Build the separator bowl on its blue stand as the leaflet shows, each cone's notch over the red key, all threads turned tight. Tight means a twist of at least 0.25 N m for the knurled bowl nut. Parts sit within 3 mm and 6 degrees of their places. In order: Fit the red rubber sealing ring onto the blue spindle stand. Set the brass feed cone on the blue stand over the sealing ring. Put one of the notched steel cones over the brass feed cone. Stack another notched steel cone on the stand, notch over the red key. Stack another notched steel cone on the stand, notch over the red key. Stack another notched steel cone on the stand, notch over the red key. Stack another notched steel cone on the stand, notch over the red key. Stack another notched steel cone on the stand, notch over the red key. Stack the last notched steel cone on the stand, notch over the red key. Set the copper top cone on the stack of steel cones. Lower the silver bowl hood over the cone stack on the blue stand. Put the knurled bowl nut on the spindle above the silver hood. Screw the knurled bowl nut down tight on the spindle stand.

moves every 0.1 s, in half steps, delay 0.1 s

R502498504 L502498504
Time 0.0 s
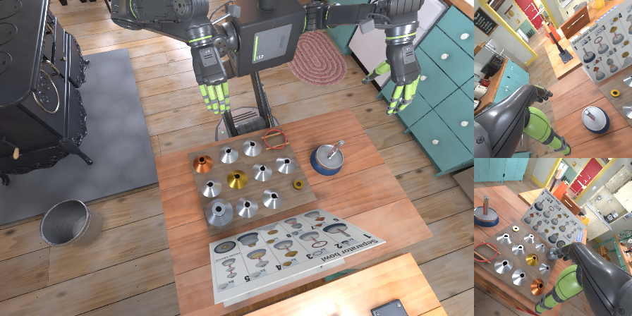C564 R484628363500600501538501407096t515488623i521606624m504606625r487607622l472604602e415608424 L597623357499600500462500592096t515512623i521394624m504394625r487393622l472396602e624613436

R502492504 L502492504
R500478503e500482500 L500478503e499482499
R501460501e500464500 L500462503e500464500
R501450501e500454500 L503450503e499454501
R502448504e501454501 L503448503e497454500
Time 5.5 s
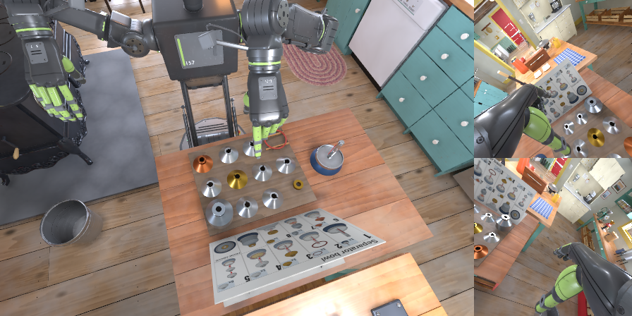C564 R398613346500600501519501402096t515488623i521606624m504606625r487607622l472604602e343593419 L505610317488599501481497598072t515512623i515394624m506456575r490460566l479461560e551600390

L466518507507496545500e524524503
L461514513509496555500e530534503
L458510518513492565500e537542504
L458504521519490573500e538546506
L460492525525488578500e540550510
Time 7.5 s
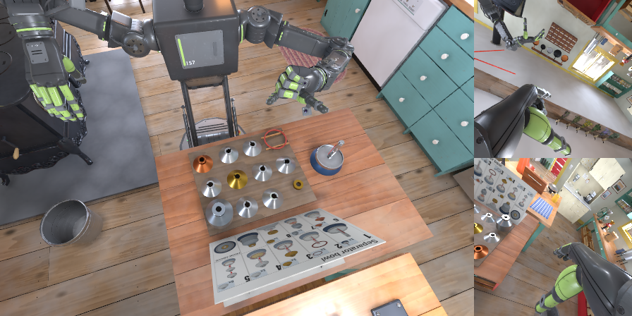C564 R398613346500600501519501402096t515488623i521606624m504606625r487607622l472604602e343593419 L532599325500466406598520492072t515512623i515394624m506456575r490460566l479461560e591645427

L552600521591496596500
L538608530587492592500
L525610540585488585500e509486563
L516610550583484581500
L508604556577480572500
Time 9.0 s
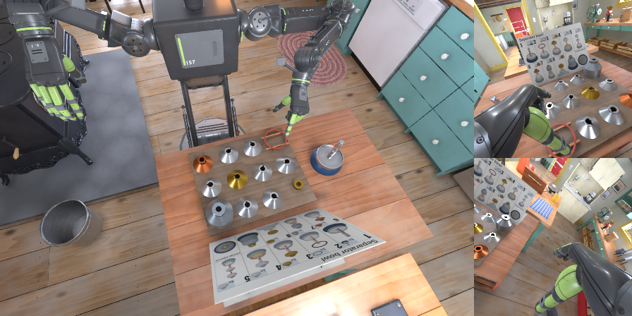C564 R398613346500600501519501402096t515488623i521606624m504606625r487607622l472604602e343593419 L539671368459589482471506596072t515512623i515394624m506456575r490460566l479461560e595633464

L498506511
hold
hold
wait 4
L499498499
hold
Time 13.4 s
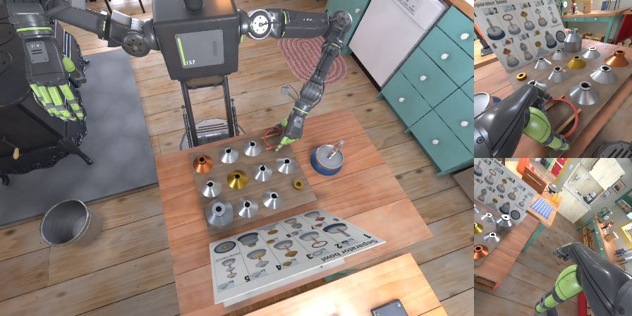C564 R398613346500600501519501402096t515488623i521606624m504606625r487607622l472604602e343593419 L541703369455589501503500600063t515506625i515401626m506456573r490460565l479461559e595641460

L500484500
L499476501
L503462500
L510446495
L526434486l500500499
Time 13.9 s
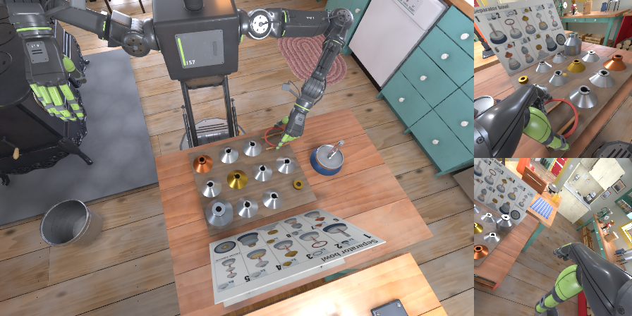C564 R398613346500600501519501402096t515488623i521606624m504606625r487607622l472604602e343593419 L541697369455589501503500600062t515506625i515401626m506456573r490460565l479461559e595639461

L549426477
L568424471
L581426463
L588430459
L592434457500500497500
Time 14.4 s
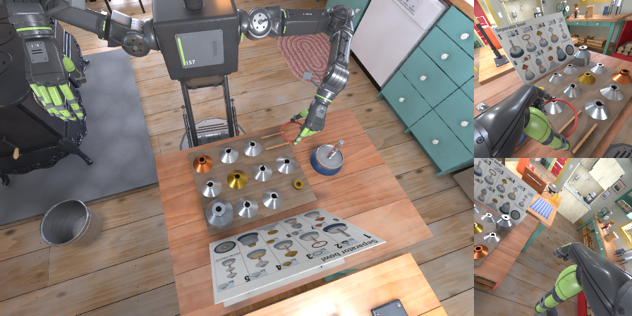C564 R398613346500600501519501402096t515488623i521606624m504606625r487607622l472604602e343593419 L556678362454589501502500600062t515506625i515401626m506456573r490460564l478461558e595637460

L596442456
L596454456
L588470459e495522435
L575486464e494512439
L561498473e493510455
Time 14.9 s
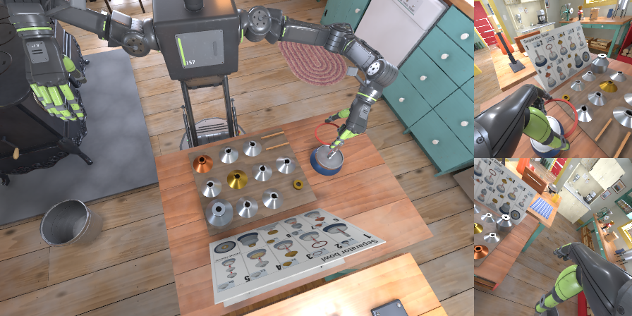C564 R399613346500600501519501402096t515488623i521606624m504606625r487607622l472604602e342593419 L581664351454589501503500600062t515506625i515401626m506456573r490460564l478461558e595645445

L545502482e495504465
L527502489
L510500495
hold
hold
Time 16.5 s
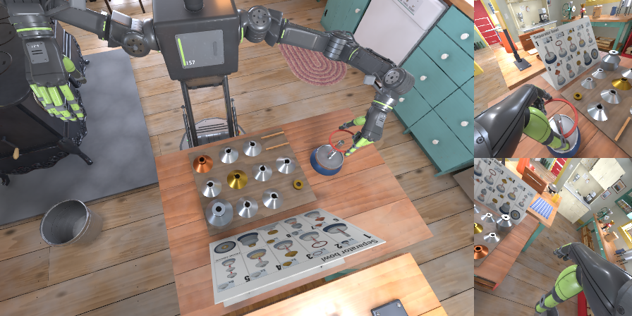C564 R398613346500600501519501402096t515488623i521606624m504606625r487607622l472604602e343593419 L591669347455589502503499600062t515506625i515401626m506456573r490460564l478461558e594647439

L496568504
L499572501
L499560501
L499544501
L499522501
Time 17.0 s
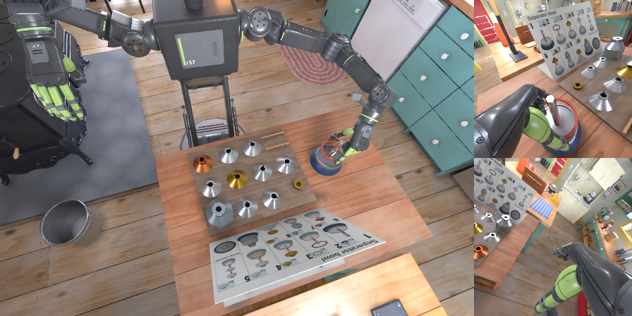C564 R399613346500600501519501402096t515488623i521606624m504606625r487607622l472604602e343593419 L591687348455589502503499600064t515507624i515400626m506456573r490460564l478461558e594651443

L499506501
hold
hold
L500508497
L501518496
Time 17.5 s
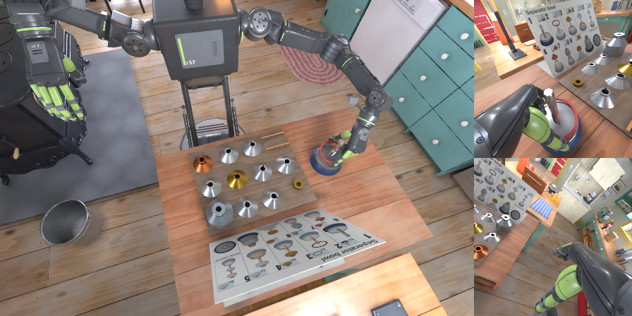C564 R398613346500600501519501402096t515488623i521606624m504606625r487607622l472604602e343593419 L591691348455589501503500600065t515508624i515400625m506456573r490460564l478461558e593652443

L501520496
L501514499
L499508501
L497504503
hold
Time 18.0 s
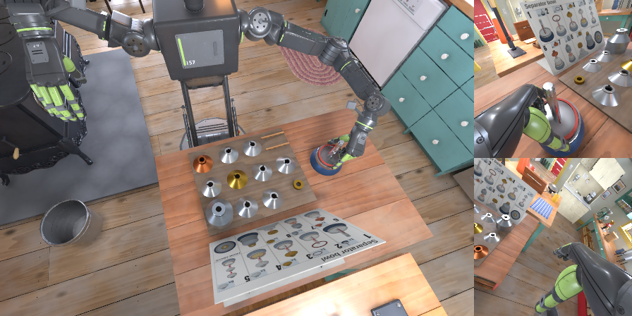C564 R399613346500600501519501402096t515488623i521606624m504606625r487607622l472604602e343593419 L591695347455589502503500600065t515508624i515399625m506456573r490460564l478461558e593654442

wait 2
Lt500499500i500501500
Lt501500500i500500501
Lt500502500i500498500
Lt500504499i500496499
Lt500504499
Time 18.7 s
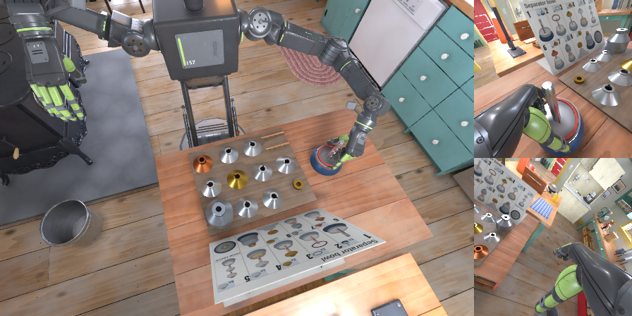C564 R399613346500600501519501402096t515488623i521606624m504606625r487607622l472604602e343593419 L591695347455589502503500600067t515510624i515398625m506456573r490460564l478461558e593654442

Li500497499m500500501r500500501l500500501
hold
Lm500500501r500500501
Lm500500501l501500501
hold
Lt500499500
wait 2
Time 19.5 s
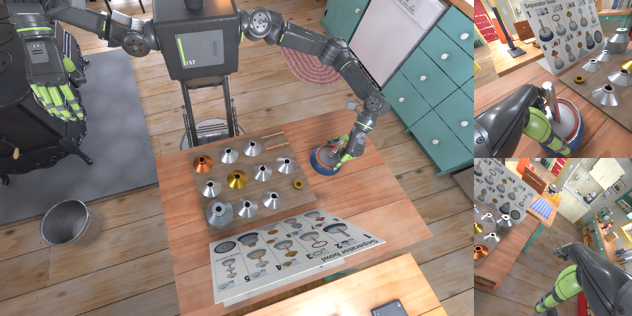C564 R399613346500600501519501402096t515488623i521606624m504606625r487607622l472604602e343593419 L591695347455589502503500600072t515513623i515395624m506457574r490460566l479461559e593654442

hold
L499474501t500490502i500505502
L499446501t500483502i500511502
L499414501t500484501i500511501
L497394503t500489500i500512500
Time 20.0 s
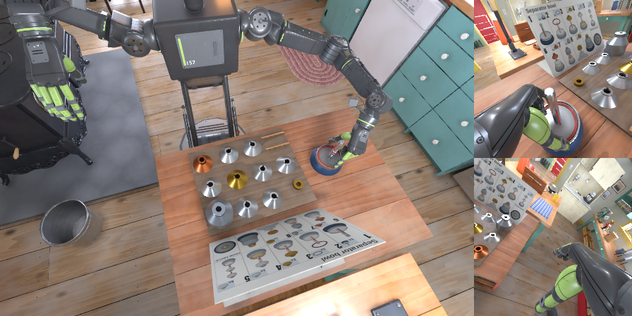C564 R399613346500600501519501402096t515488623i521606624m504606625r487607622l472604602e343593419 L591690347455589502503500600059t515503625i515401626m506457574r490460566l479461559e593652442

L492384500500498500500t500489500i500510500
L476390497500496500500t500493500i500511500e503468491
L436434489500486500500t500495500i500504500
L397484481500478500500i500504500
L378518476499474501500i500503500
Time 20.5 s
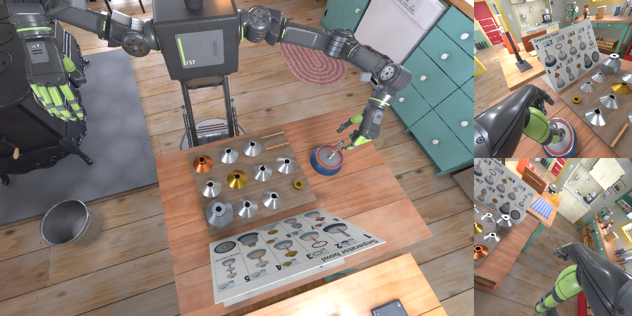C564 R399613346500600501519501402096t515488623i521606624m504606625r487607622l472604602e343592419 L585664345455589499497500600035t515487625i515417626m506457574r490460566l479461559e594645441

L375528476499472501500t501488499i501514499m500500498r500500498l500500499
L378530476500472503500t500496499i500506499m500500499r500499500l499500500
L378530476500474503500t500502500i500498500m500500501r500500501l500500501
L380530476499474501500i499493500
L380530476499472501500m500500501
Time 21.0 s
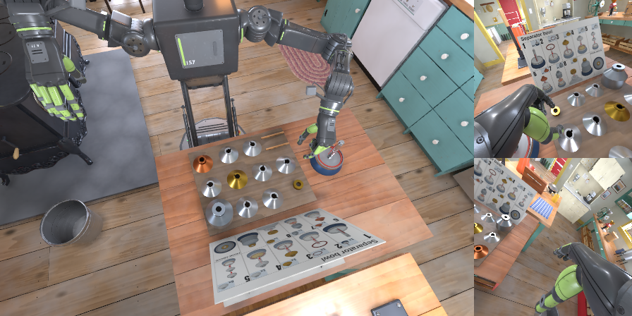C564 R398613346500600501519501402096t515488623i521606624m504606625r487607622l472604602e343593419 L552671338457589488473500596026t515482624i516425625m506457573r490460565l478461559e593649437

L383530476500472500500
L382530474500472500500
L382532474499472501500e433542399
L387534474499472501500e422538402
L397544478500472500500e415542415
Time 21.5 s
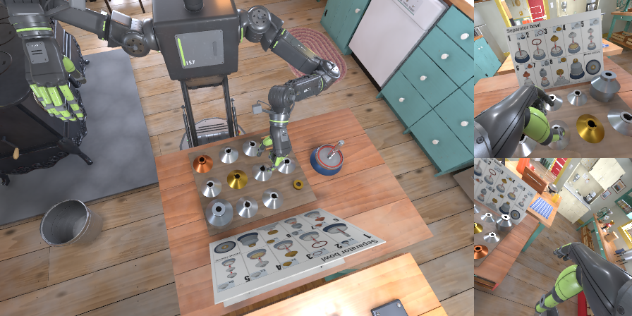C564 R398613346500600501519501402096t515488623i521606624m504606625r487607622l472604602e343592419 L520680330461589477449500586032t515485625i515420625m506457575r490460566l479461560e580661413

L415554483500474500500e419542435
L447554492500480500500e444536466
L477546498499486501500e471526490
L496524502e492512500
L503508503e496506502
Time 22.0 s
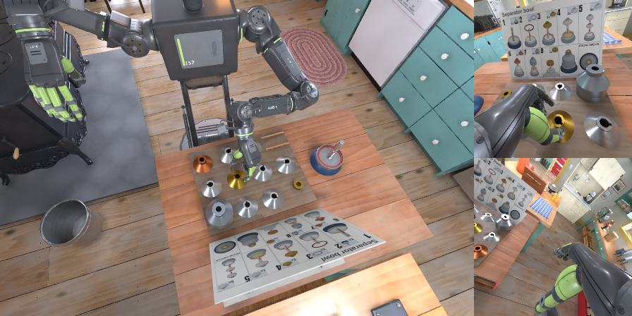C564 R398613346500600501519501402096t515488623i521606624m504606625r487607622l472604602e343593419 L500693326467589469432500573032t515485625i515420625m506457575r490460566l479461560e563671399

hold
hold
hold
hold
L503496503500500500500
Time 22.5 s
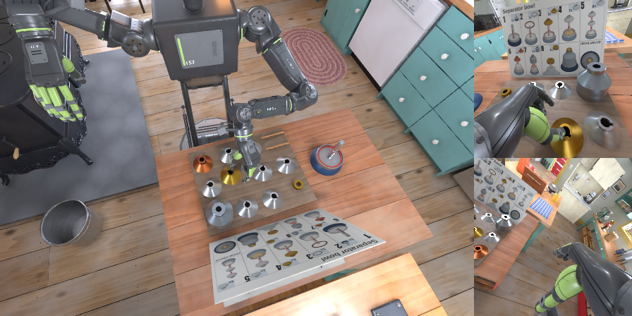C564 R398613346500600501519501402096t515488623i521606624m504606625r487607622l472604602e343593419 L500695326467589469432500573032t515485625i515420625m506457575r490460566l479461560e563672399

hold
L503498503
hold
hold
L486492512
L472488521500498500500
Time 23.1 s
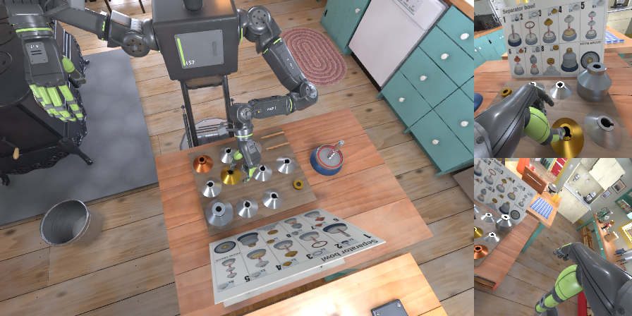C564 R398613346500600501519501402096t515488623i521606624m504606625r487607622l472604602e343593419 L501694326467589469432500573032t515485625i515420625m506457575r490460566l479461560e563671399

L470498521
L476510516500498500500
L488508510
hold
hold
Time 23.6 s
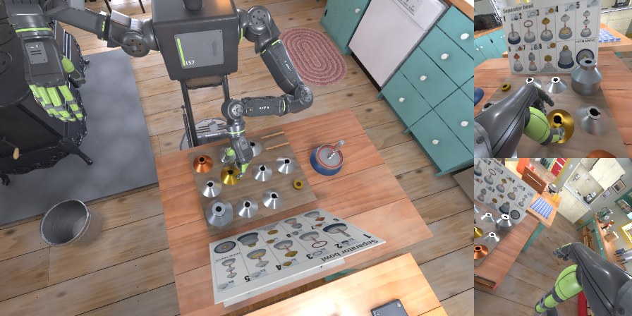C564 R398613346500600501519501402096t515488623i521606624m504606625r487607622l472604602e343593419 L494695330467589469431500572032t515485625i515420625m506457575r490460566l479461560e559673397

hold
L500508503500502500500t500494500i500505501
L500518503
L501522501500502500500t500494500i500505500
L501518501t500495500i500507500
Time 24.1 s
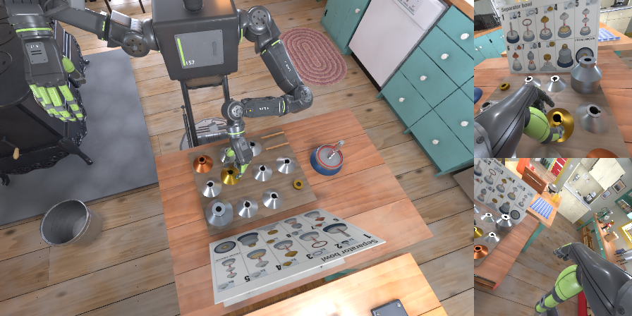C564 R398613346500600501519501402096t515488623i521606624m504606625r487607622l472604602e343593419 L494697330467589469431500573026t515481625i515424626m506457574r490460566l479461560e559674398

L503510503t500496500i500507500
L500504503t500501500i500506500
L501502501i500507500
Lt499496499i500505499l500500499
Lt500490498i501508498m500500498r500500498l500500498
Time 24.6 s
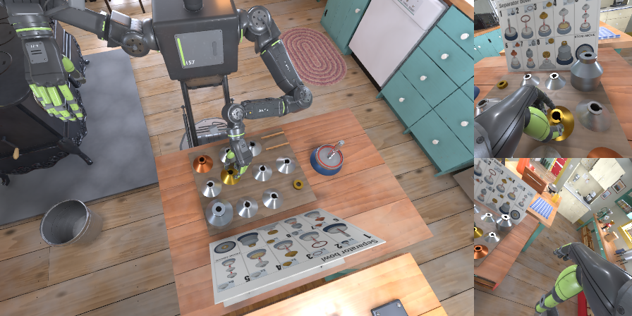C564 R398613346500600501519501402096t515488623i521606624m504606625r487607622l472604602e343592419 L494700330467589469432500573021t516479625i515431626m506457574r490460566l479461560e559676399

Lm500500497r500500497l500500497
Lt500489498i501508498m500500497r500500497
Lm500500497r500500497l501499498
Lm500500497r500499498
hold
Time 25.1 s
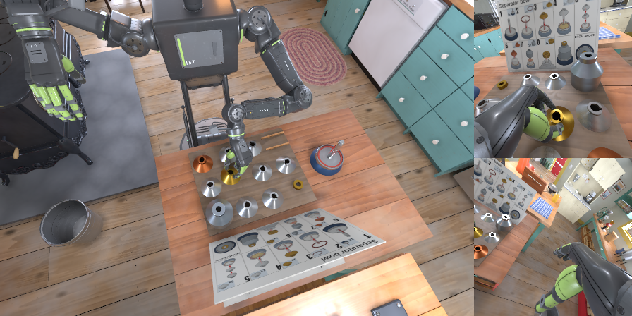C564 R398613346500600501519501402096t515488623i521606624m504606625r487607622l472604602e343593419 L494700330467589469432500573018t516477624i515432626m506456570r490460562l479460556e559676399

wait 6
L500500503
L500498503
hold
L501498501t499493499r500500499l500500499
L501496501
L501494501
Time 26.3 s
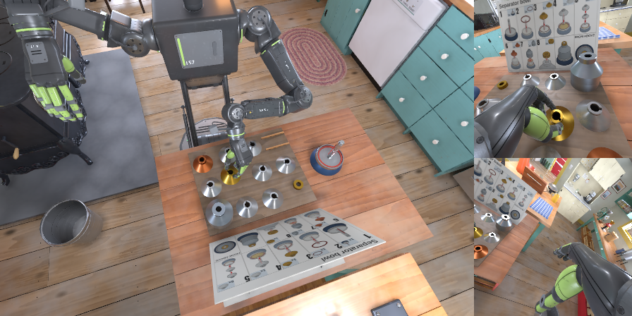C564 R398613346500600501519501402096t515488623i521606624m504606625r487607622l472604602e343592419 L494699330467589469432500573016t516476624i516433625m506457569r490459561l479460555e559676399

L501492501t500492499
L501488501t501491498i501508498m500499498r499499499l500500499e504490496
L500476503t501493499i500507499r499499498l500499498
L504462504m500500497r500499498
L516446507500506500500m500500498r500499498l500499498
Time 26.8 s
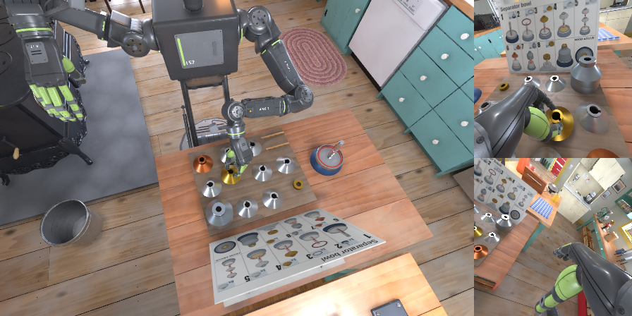C564 R398613346500600501519501402096t515488623i521606624m504606625r487607622l472604602e343592419 L494696330467589469432500573016t515475624i515433626m506456567r490459559l478459554e559674397

L537434507500512500500t502491498i502509498m500500498r500499498
L570434513500522500500t502489497i502510497m500499498r500499498
L598440518500532500500t502488497i502512497l500500499e596452570
L617446522500538500500t501487497i502513496r500499499e607444597
L624452523500542500500t501485496i502514495m500500499
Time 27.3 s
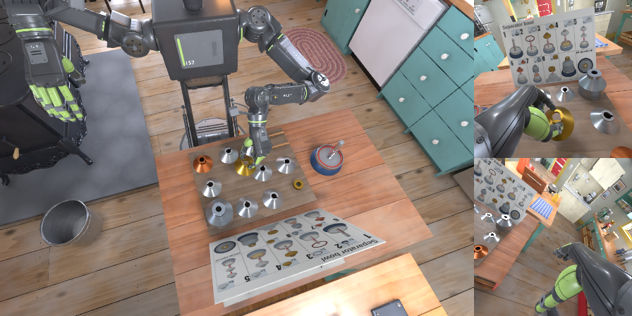C564 R398613346500600501519501402096t515488623i521606624m504606625r487607622l472604602e343592419 L511680333462589476447500585016t516475624i515434626m506455564r490457557l478458552e573665405

L625456521500542500500i502515495
L627456520500542500500t501484496r500500499
L627454520500542500500i502515496
L624454520499542501500
L624456520500542500500
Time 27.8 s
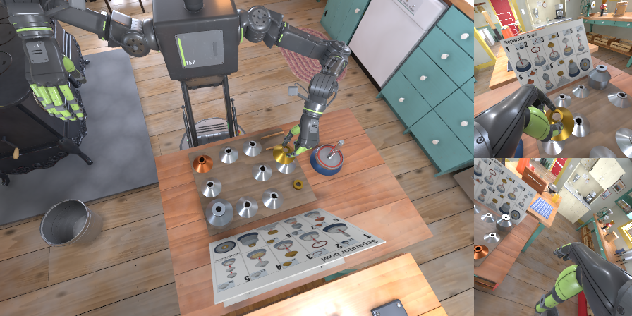C564 R398613346500600501519501402096t515488623i521606624m504606625r487607622l472604602e343593419 L545668338455589493484499599015t516475624i515434625m506455563r490457556l478459551e591651431

L622460519500540500500
L624464520499540499500
L619472519499536499500
L602482516500530497500
L587492516500524497500
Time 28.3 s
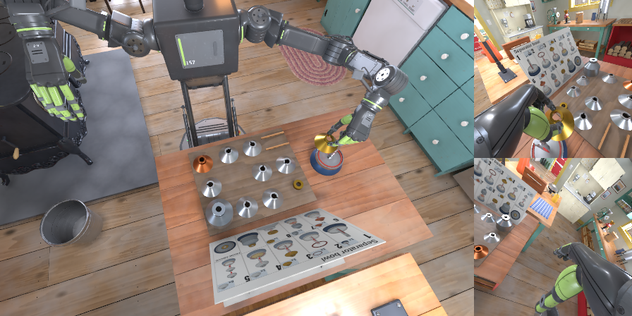C564 R399613346500600501519501402096t515488623i521606624m504606625r487607622l472604602e343593419 L579660344455589508519500598015t516475624i515434625m506455563r490457556l478459551e592647432

L563500512501516499500
L543502510501510499500
L521500506
hold
hold
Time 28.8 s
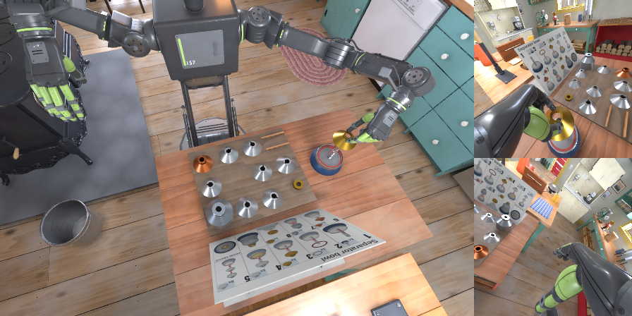C564 R399613346500600501519501402096t515488623i521606624m504606625r487607622l472604602e343593419 L592660347456589513530500595015t516475624i515434625m506455563r490457556l478459551e590644425

hold
hold
hold
L497498500
hold
hold
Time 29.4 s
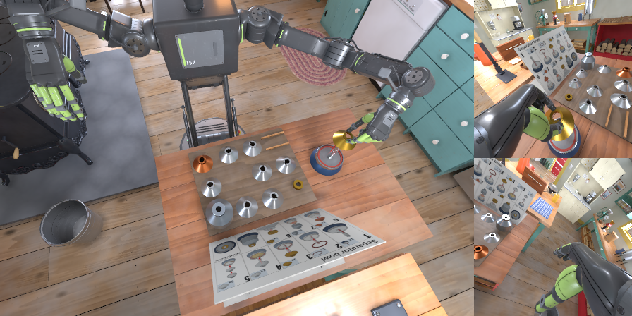C564 R399613346500600501519501402096t515488623i521606624m504606625r487607622l472604602e343593419 L591660346457589514530500595015t516475624i515434625m506455563r490457556l478459551e590644425

hold
L493518502
L490538502
L493540502
L497532503e503508511
L497536503e503508511
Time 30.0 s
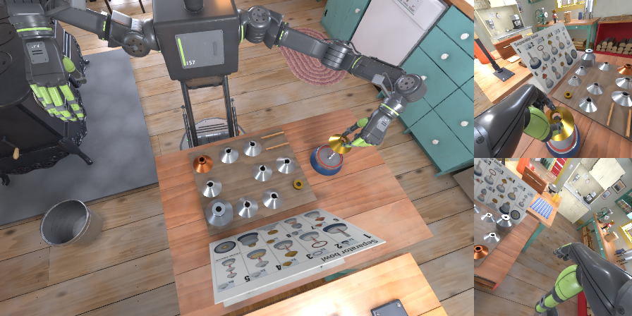C564 R399613346500600501519501402096t515488623i521606624m504606625r487607622l472604602e343593419 L590667346457589514530500596015t516475624i515434625m506455563r490457556l478459551e591647426

L497546503
L497560500
L497570500
L497564500
L497552500
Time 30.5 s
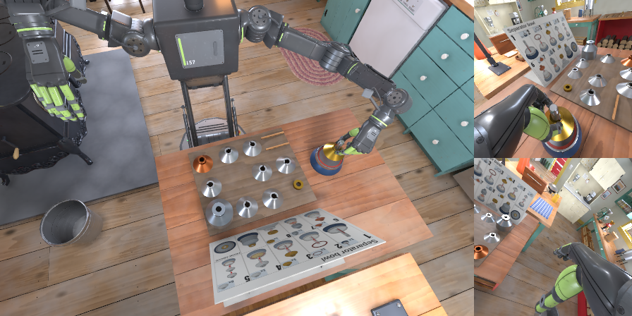C564 R399613346500600501519501402096t515488623i521606624m504606625r487607622l472604602e342593419 L590682346457589514530500596015t516475624i515434625m506455563r490457556l478459551e590652429

L497536503
L497522503
L497508500
L497500500
hold
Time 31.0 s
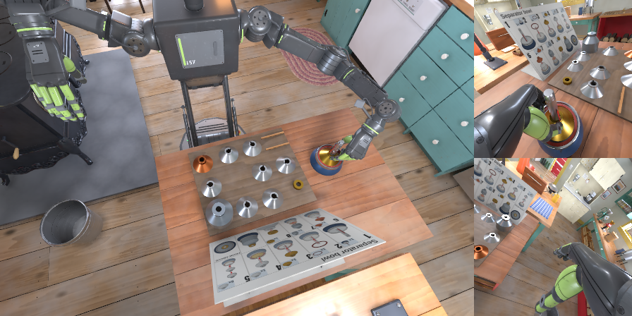C564 R399613346500600501519501402096t515488623i521606624m504606625r487607622l472604602e342593419 L590692346457589513529500596015t516475624i515434625m506455563r490457556l478459551e590656430

hold
Lt501492498i501507498
Lt499500500i500501500
L499496501t500502500i500498500
L499490501t500504500i500496500
L501470501t500509500i500488500m500501503r500501502l500500501
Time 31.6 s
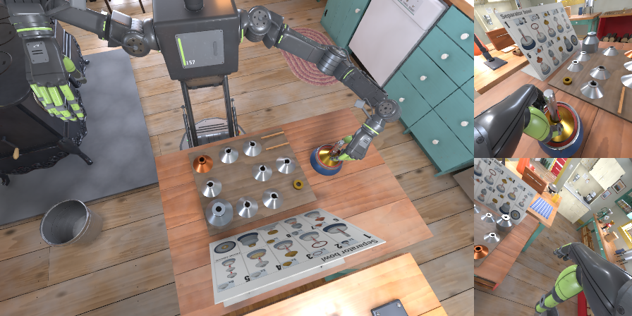C564 R399613346500600501519501402096t515488623i521606624m504606625r487607622l472604602e342592419 L590692346457589514530500596019t515477624i515433625m506455563r490457556l478459551e590656430

L504446501t500510500i500488500m500501507r500500504l500501504
L504418501t500506500i500492500m500502507r500501503l500501503
L499398501m500500506r500502506l501502505
L476400499500496500500t500499500m500500504l501500503e507464498
L450418495500490500500m500499503r500501505l500500503
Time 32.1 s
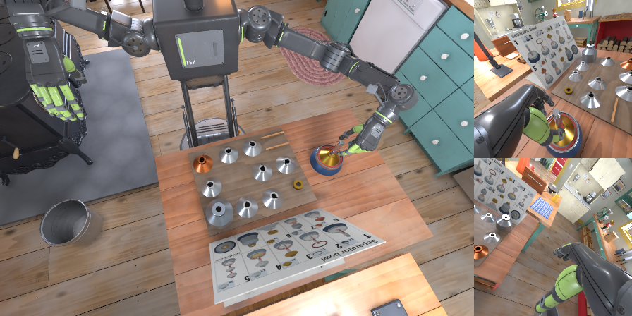C564 R399613346500600501519501402096t515488623i521606624m504606625r487607622l472604602e342592419 L590672346457589513529500596033t515486624i515421625m506457571r490459562l478461556e590650428

L418464489500482500500m500500502r500500502l500500502
L392510484500478500500r500500502
L382536483500476503500
L381540481500474503500
L381542481499474501500l501501501
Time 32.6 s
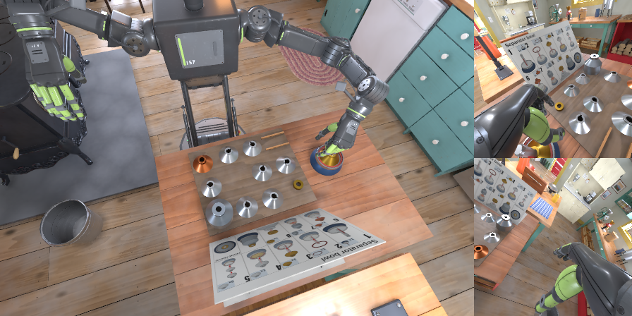C564 R398613346500600501519501402096t515488623i521606624m504606625r487607622l472604602e343592419 L565670341455589505511499599032t515485624i515421625m506457574r490460566l478460559e592650434

L383542481499474501500
L385544483500474503500e489522476
L386546481499474501500e483526462
L400554483499476501500
L420560488499478501500
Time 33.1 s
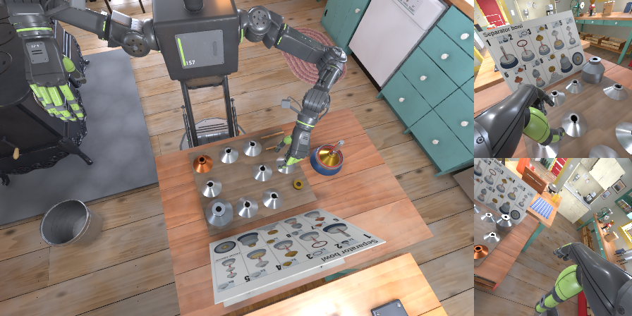C564 R398613346500600501519501402096t515488623i521606624m504606625r487607622l472604602e343593419 L534683335456589494486500599032t515485624i515421625m506457574r490460566l479461560e590656429

L452556493500484500500
L477546498500490500500
L496524502
L500506503499498501500
hold
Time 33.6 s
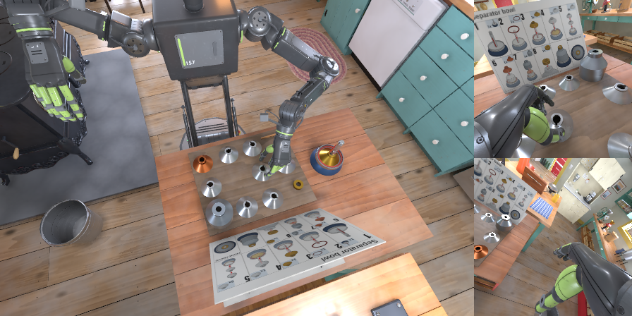C564 R398613346500600501519501402096t515488623i521606624m504606625r487607622l472604602e343593419 L525695333456589489476500597032t515485624i515421625m506457574r490460566l479461560e585664425

hold
hold
hold
L503498503
hold
L501498501
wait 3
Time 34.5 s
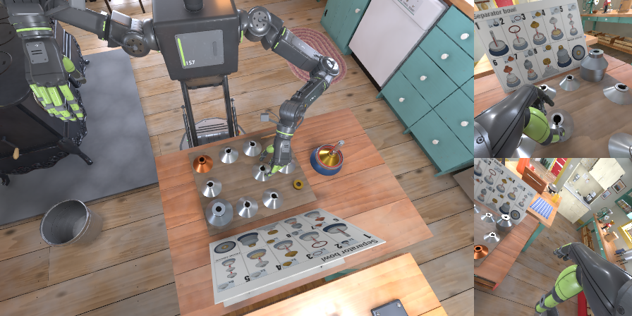C564 R398613346500600501519501402096t515488623i521606624m504606625r487607622l472604602e343593419 L525695333456589489476500597032t515485624i515421625m506457574r490460566l479461560e585664425

L500506500t500495500i500505500
L500516500
L499522501t500495500i500505500
L499520501500498500500t500496500i500505500
L500512503t500496500i500505500
L500506503t500496500i500505500
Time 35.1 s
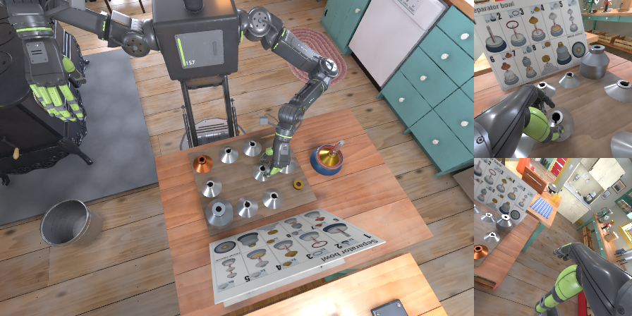C564 R398613346500600501519501402096t515488623i521606624m504606625r487607622l472604602e343593419 L525699333456589489475500597023t515480624i515427625m506457574r490460566l479461560e584666425

Lt500501500i500505500
Li500503500
Lt499495499i500504499r500500499l500500499
Lt500490498i501506498m500500498r500500497l500500498
L501498501m500500497l500500497
L501498501i500506499m500500497r500500497
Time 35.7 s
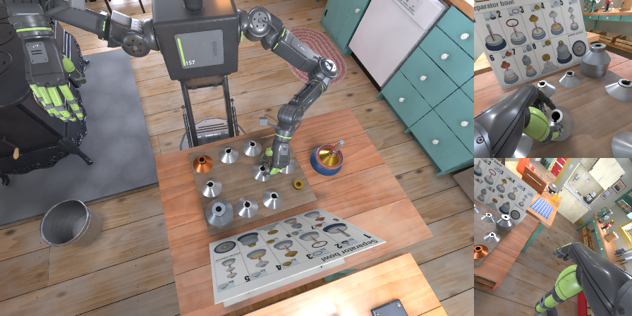C564 R398613346500600501519501402096t515488623i521606624m504606625r487607622l472604602e343593419 L525700333456589488475500597019t515478624i515432625m506457573r490460565l479461559e584666426

Lt500493499m500500497r500500497l501499498
Li500506499m500500497l500499498
Lr500499498
L501498501
hold
L501496501
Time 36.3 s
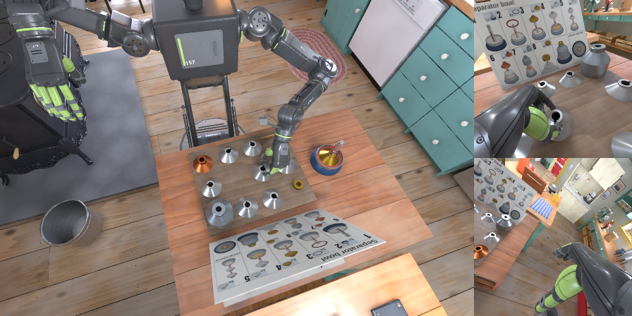C564 R398613346500600501519501402096t515488623i521606624m504606625r487607622l472604602e343593419 L525699333456589488475500597016t516476624i515433625m507457568r491459560l479460555e584666426

L501494501t500492499i501507499m500499499r499499499l500499499
L500488500t500491498i501508498m500499498r499499498l500499498
L499476501t501494499i501506499m500500497
L502460504t501496499i501505499m500500499
L519440506500498500500
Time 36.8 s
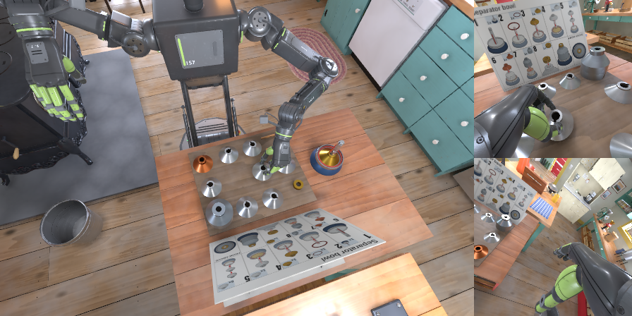C564 R398613346500600501519501402096t515488623i521606624m504606625r487607622l472604602e343593419 L525696333456589489475500597016t515475624i515433625m507456566r490458559l478459553e585665425

L537424510500494500500i500505499
L564424516500488500500m500500501r500500501l501500501
L587426521500484500500
L600432525500482500500
L604438526500482500500
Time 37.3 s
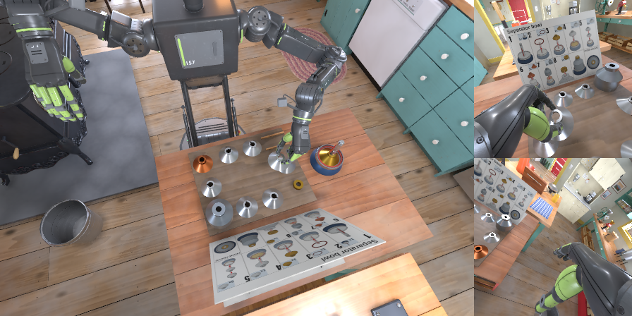C564 R398613346500600501519501402096t515488623i521606624m504606625r487607622l472604602e343593419 L541677336457589484465500594016t515475624i515433625m507456567r490458559l479459554e590656431

L604442526500482500500e520452557
L606444525500482500500e514454549
L608448525501482499500e512462552
L608456525501484499500
L604470523500486500500
